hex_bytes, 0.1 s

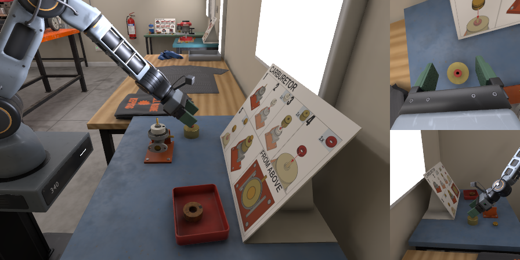R -11 348 735, 74 67 -4, -6 1 -100, 79. Camera 427, 0 48 88, 100 0 0

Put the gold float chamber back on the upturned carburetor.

7C4800836800800800320
